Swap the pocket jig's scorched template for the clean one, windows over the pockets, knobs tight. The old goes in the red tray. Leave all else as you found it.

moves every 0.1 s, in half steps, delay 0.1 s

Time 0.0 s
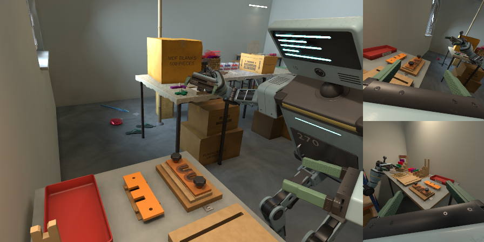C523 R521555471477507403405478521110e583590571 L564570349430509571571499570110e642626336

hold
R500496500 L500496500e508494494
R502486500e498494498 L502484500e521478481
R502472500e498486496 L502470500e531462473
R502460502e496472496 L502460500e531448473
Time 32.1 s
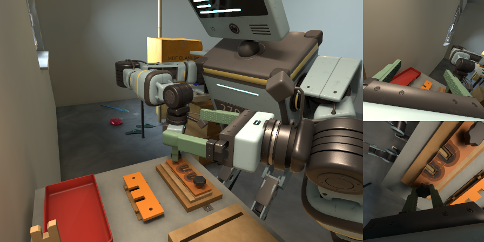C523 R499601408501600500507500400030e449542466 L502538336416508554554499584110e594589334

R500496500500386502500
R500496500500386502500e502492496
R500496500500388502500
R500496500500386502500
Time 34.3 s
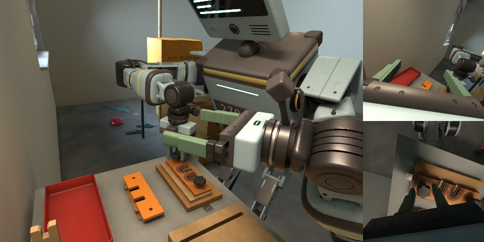C523 R500600409500600500574500433042e449542466 L502538336416508554554499584110e594589334

R500500500500614498500
R500500500500614500500
R500500500498612500500
R500502500498614500500e500498500
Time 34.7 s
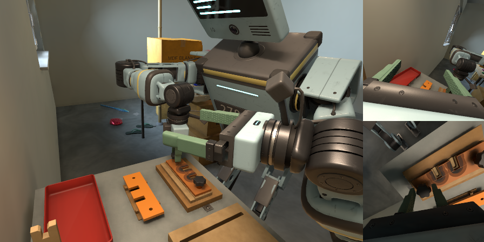C523 R500600408500600500510500401042e449542466 L502538336416508554554499584110e594590334

R500502500498614498500
R500500500498614498500
R500500500498612500500
R500500500500612500500e500496500
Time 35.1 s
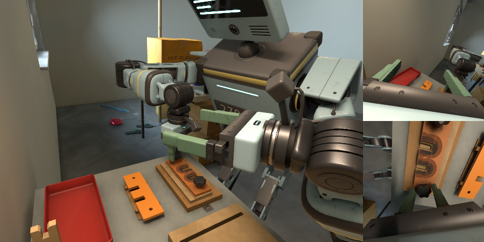C523 R500600409500600500433500426042e449542466 L502538336416508554554499584110e594590334

R500500500500614498500
R500500500498614500500
R500502500498612500500
R500500500500612498500e500498500
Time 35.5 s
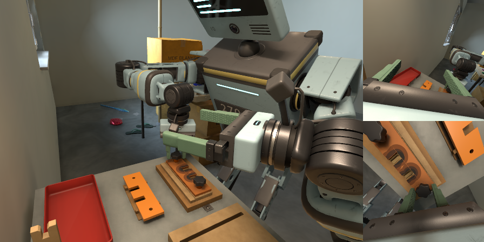C523 R500600408500600500401500510042e449543466 L502538336416508554554499584110e594589334

R500500500500612498500
R500500500498614500500
R500502500498614500500
R500500500500614500500e500498498
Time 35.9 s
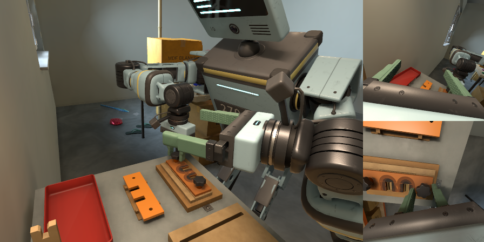C523 R500601409500600500441500581042e449543466 L502538336416508554554499584110e594589334

R500500500500612500500
R500500500498612500500
R500500500498606498500e500500502
R500500500500568498500
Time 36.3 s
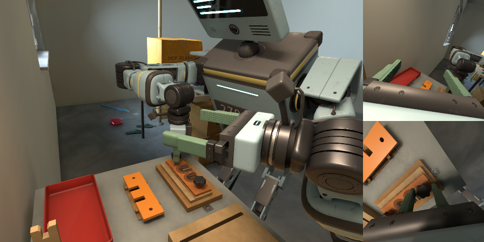C523 R499601409500600500518500598042e449543466 L502538336416508554554499584110e594589334

hold
hold
R500500500500500500478
hold
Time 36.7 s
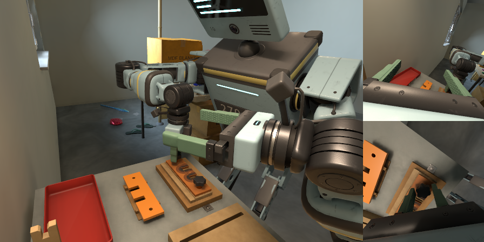C523 R499601408500600500528500596042e449543466 L502538336416508554554499584110e594589334

hold
hold
R500500500500492500500
R500500500500456500500
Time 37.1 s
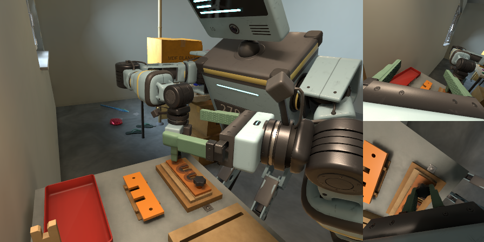C523 R499601408500600500528500596030e449543466 L502538336416508554554499584110e594589334

R500500500500418502500
R500500500500396502500
R500500500502390502500
R500500500502386502500e500492498
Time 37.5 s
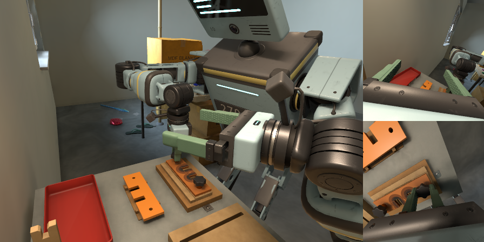C523 R499601408500600500459500591030e449543466 L502538336416508554554499584110e594589334

R500500500502386502500
R500498502502388502500
R500498502502386502500
R500498502502386502500
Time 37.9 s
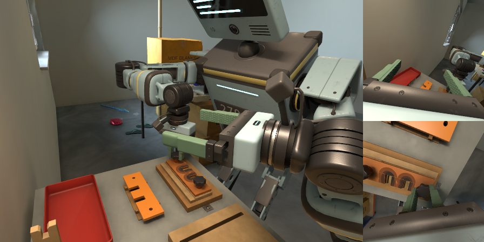C523 R499601408501600500409501541030e449543466 L502538336416508554554499584110e594590334

R500498500500386504500e502492496
R500498500500388504500
R500498500500386504500
R500498500500384504500
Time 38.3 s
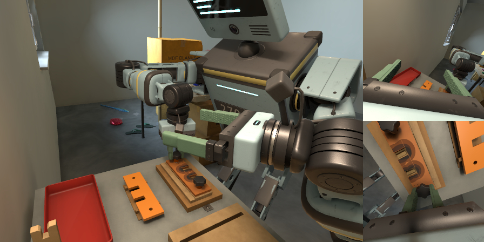C523 R500600408502600500413501450030e449542467 L502538336416508554554499584110e594590334

R500498500500386504500e502492496
R500498500500388504500
R500498500500388504500
R500498500500386504500
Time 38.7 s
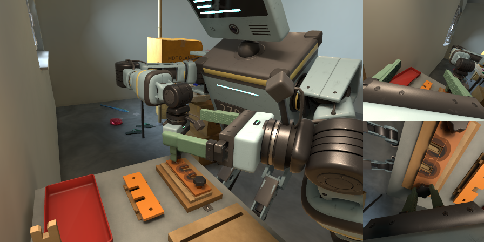C523 R500600408501600500468501405030e449542466 L502538336416508554554499584110e594589334

R500496500500386504500e500492498
R500496500498386504500
R500496500498386504500
R500496500500386502500
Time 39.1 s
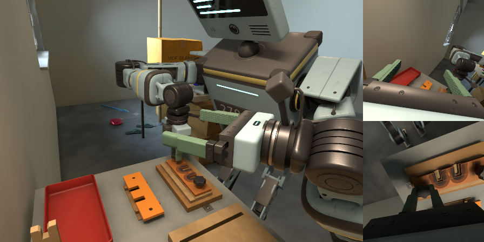C523 R499600408501600500558500418030e449542466 L502538336416508554554499584110e594589334

R500496500500386502500e500492500
R500496500500386502500
R500496500500396502500
R500498502500434502500
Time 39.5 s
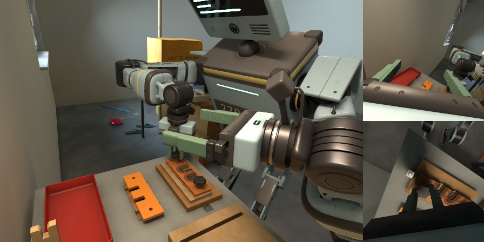C523 R500600408500600500598500478030e449541466 L502538336416508554554499584110e594589334

R500500500500474500500
R500500500
hold
L500500502498500500500
R500490500 L502506506490500500500
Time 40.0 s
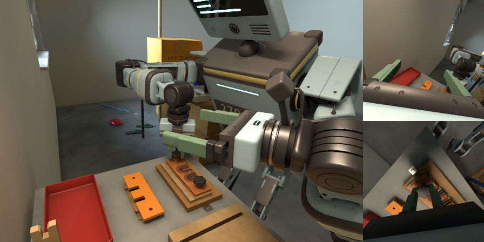C523 R500600408500600500600500498030e449541466 L502538336416508554554499584110e594589334

R498478500500502500500 L502514512478502501495
R492464502500512500500 L505524520462506502500
R484460503500526500500 L505532528446508502490
R464472501500550500500e493480522 L507544536430514503500
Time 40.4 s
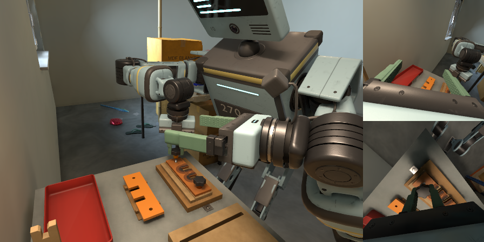C523 R499596409500600500600500494030e449539467 L503541339417516554555513582105e595588333

R446490504500576500500e489486534 L512550542420522503494
R434500507500592500500e486496545 L512554546416530501500
R432500505498594500500e490496540 L512552544418534499494
R432502505498596500500 L514556543420540499500
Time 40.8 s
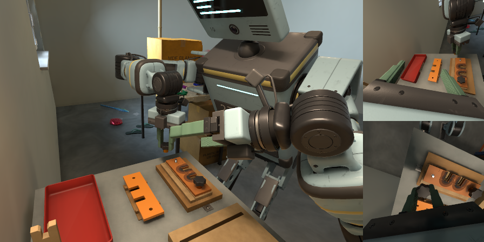C523 R487592409500600500580500439030e446536476 L505553348426547548567557547086e597583329

R436504505498592500500 L516554543422546497494
R442518504500582500500 L516554543426552493500
R450536504500570500500 L516550543430558491494
R470558503500542500500 L516550543433562489500e471460487
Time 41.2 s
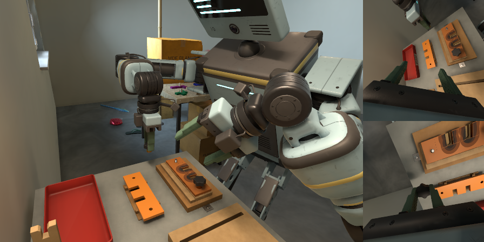C523 R474595410500600500527500404030e444539482 L509565358444574537575565484075e593577327

R490570500500516500500 L516550543437564486494e473448483
R498562500 L518548541443568484500e471434483
R500546500 L518548541449572480494e467424485
R500528500 L518548543455574476500e460422492
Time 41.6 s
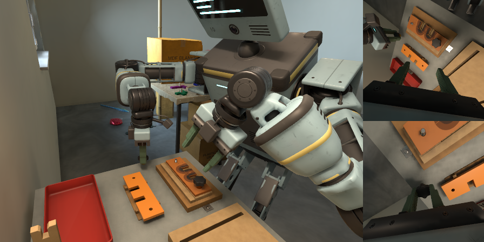C523 R471607411500600501514501401030e444544482 L512574366464590523561542432068e588568324

R500518500500500500518 L518548541459574474495e450422500
R500510500 L518542537467568473500e448434508
R500500500 L515538531477558477500e453444514
R500484498 L511534522485540483500e465468513
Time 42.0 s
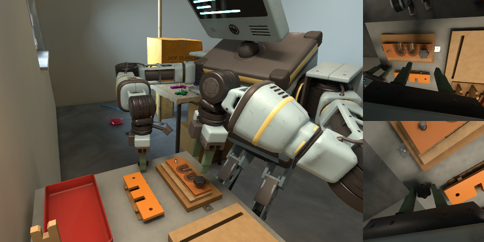C523 R471611411500600500514500401048e444546482 L516585375493600505514506401057e576549325

R502470500498502500500 L504532510492522490500e480494509
R508452500492512494500 L502526504498510496500
R518442501484524489508e495476534 L502520502
R530450503473544477500e492490562 L500514502
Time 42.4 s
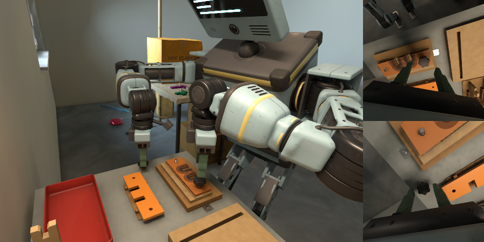C523 R472605410502600498511498401048e444544483 L517591377500600500499500400057e574548326

R540466504463560467506
R544476506462568457500 L500504500
R546474504464568449505 L500500500
R546474504466566441500 L500500500
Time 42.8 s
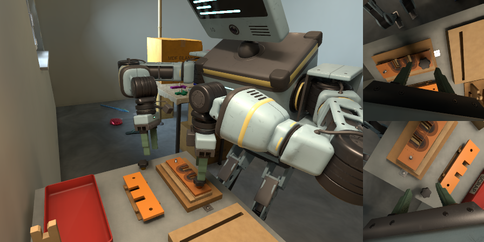C523 R480597411517594471468477408061e443545499 L517593377499600500499500400057e574550326

R546472504469562437504e518526591
R540474506476552439500e519518581
R534476505480542443500
R526482503486528457500
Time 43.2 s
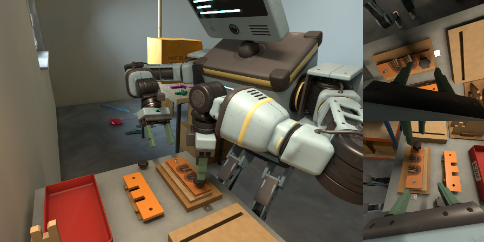C523 R490590413535570438420488441070e447552521 L517593377499600500499500400057e574550326

R516488501491516472500
hold
R502500500
R502500500500500500500
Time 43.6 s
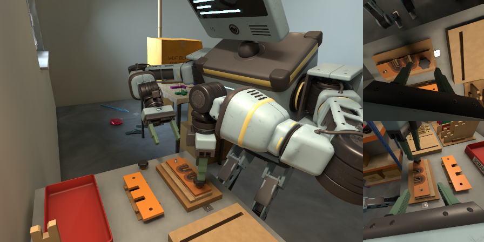C523 R493588413539560430413500451070e449553525 L517593377499600500499500400057e574550326

hold
hold
L500510500500500500496
L500520498500500500490
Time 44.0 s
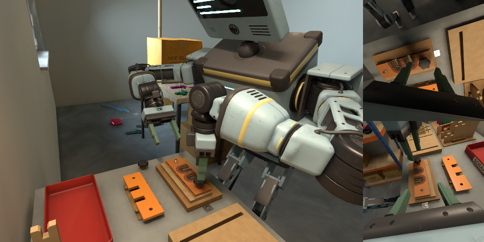C523 R493588413539560430413500451070e449553525 L517593377499600500499500400057e574550326

L500532496
L500540496500502500497
L500536498
L500526500
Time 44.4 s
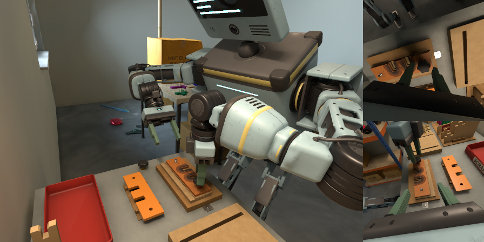C523 R493588413539560430413500451070e449553524 L517599377500600500498500400044e575553326

L500512500
L500504500
hold
L502500500500500500476
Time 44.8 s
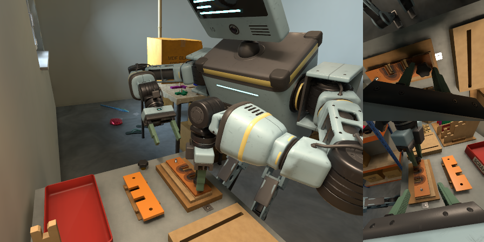C523 R493588413539560430413500451070e449553524 L517602376500600500498500400044e575555326

hold
L500500500
hold
L500500500500476500500
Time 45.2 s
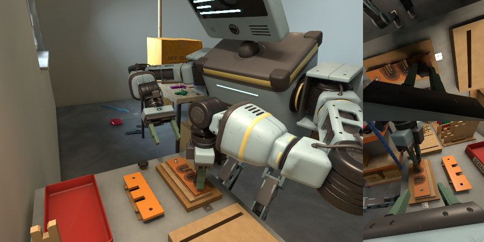C523 R493588413539560430413500451070e449553524 L517602377500600500498500400030e575555326

L500500500500432500500
L500500500500400500500
L500500500502390500500
L500500498502386500500
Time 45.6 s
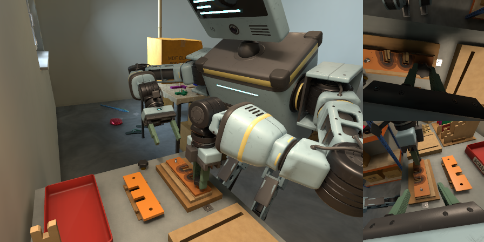C523 R493588413539560430413500451070e449553524 L517602377500600500557500418030e575557326

L500500498502386500500e500504502
L500500500502386500500
L500500500504386500500
R500502500 L500500498504386500500
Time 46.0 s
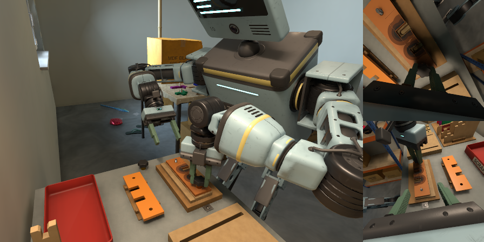C523 R493588413539560430413500451070e449553525 L517602377500600499599500487030e575558327

L500500498504388502500
L500498498502388502500
L500498498502386502500
L500498498502386502500e502504500
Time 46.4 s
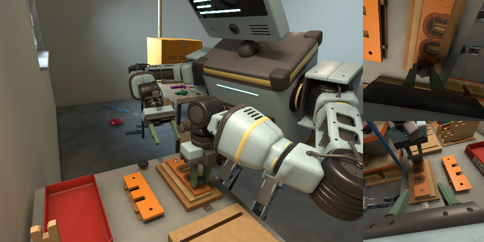C523 R493588413539560430413500451070e449553525 L517602377501600499583500556030e575560327

L500498498502386502500e504484494
L500498498502386502500
L500498498502388504500e506498498
L500498498502386504500
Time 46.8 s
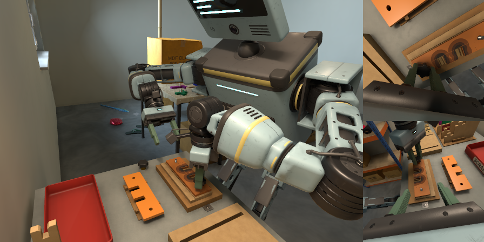C523 R493588413539560430413500451070e449553525 L517602377501600499513500599030e574559327

R500500500 L500498498502386502500
L500498500500386502500e502498498
L500498500500388502500e502480494
L500498500500386502500
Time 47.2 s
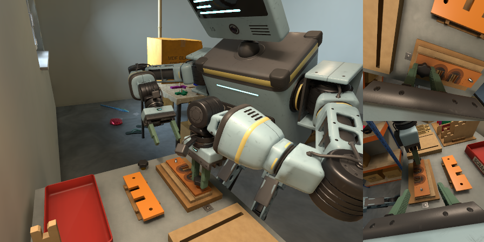C523 R493588413539560430413500451070e449553525 L517602377501600500428501570030e575559327

L500498500500386502500
L500498500500388502500
L500498500500388502500e504508500
L500498500500410502500
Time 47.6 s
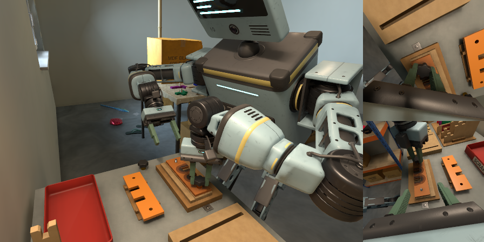C523 R493588413539560430413500451070e449553525 L517602377501600500400501494030e575561328

L500498500500454502500
hold
hold
L500498500500502502512
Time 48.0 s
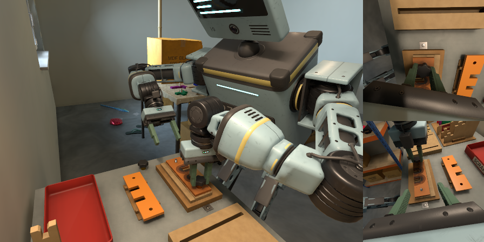C523 R493588413539560430413500451070e449553525 L517602377501600500403501474030e575561328

L500498500500508502500
L500498500500524502500
L500500500500546502500
L500500500500576500500
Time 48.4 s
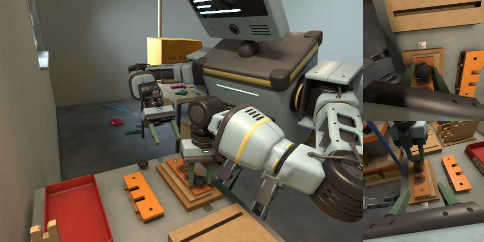C523 R493588413539560430413500451070e449553525 L517602377500600500400500492042e575561327

L500500500498600500500
L500500500498610500500
L500500500500614500500
L500500500500614500500e500482496
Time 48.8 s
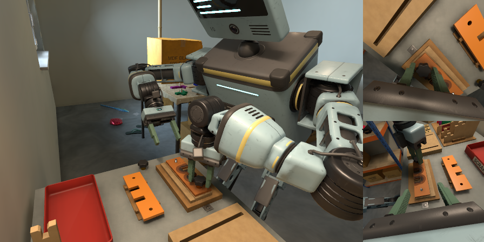C523 R493588413539560430413500451070e449553525 L517602377500600500423500564042e575559327

L500500500500612500500
L498500500498612500500
L500500500498614500500
L500500500500614500500
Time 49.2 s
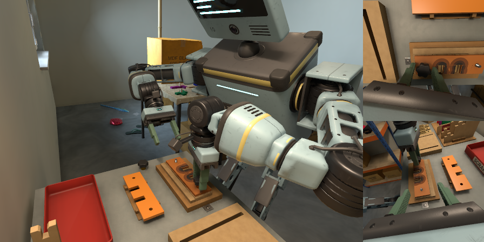C523 R493588413539560430413500451070e449553525 L517602376501600499485501599042e575557326

L500500500500612500500
L500500500500614500500
L500500500500614500500
L500500500500612500500e500484498
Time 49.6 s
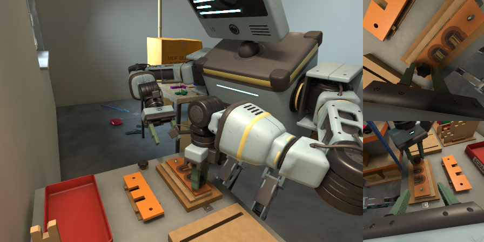C523 R493588413539560430413500451070e449553525 L517602376500600500564500577042e575555326

L500500500498612500500
L500500500498614502500
L500502500500614500500
L500500498500614500500
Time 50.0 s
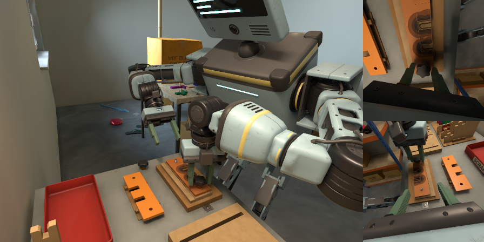C523 R493588413539560430413500451070e449553525 L517602376500600500600500494042e575553326

L500500500500612500500
L500500500498612500500
L500498500498612500500
L500498500498614500500e500486498
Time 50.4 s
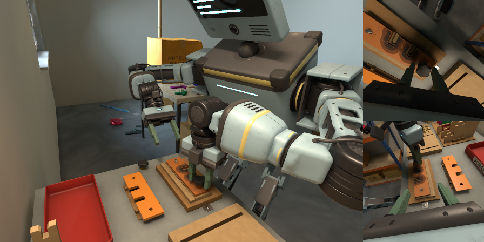C523 R493588413539560430413500451070e449553525 L517602376500600500571500430042e575552326

L500500500500614500500
L500500500500614500500
L500500500498606500478
L500500500498568500500
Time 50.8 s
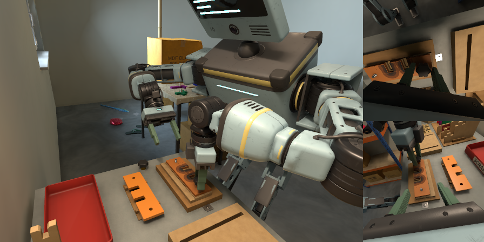C523 R493588413539560430413500451070e449553525 L517602376500600500487500401033e575550325

L500500500500524500500
L500500500500482500500
L500500500500450500500
L500500500502420500500
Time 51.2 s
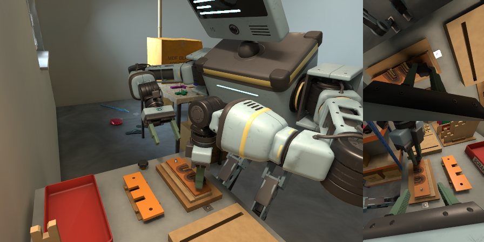C523 R493588413539560430413500451070e449553525 L517602376500600500487500401032e575550325

L500500500502398500500e498500502
L500500500502390500500
L500500500502388500500
L500500500502386500500
